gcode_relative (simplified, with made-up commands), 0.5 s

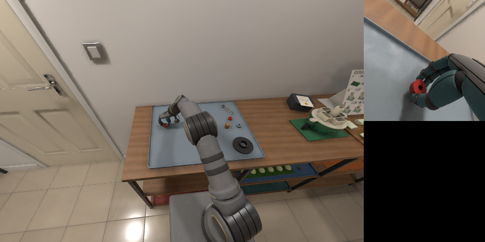R 579 199 36, 0 0 -100, 34 94 0, 20, tips 12 23 104, 21 56 105, 6 55 105. Base. Head -6 47. Camera 20 151 661, 68 -7 -73, -10 -99 0

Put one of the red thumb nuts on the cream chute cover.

G91 G1 X-14.1 Y-52.6 Z47.7 A0.0 B-0.2 C-4.9 S5.2
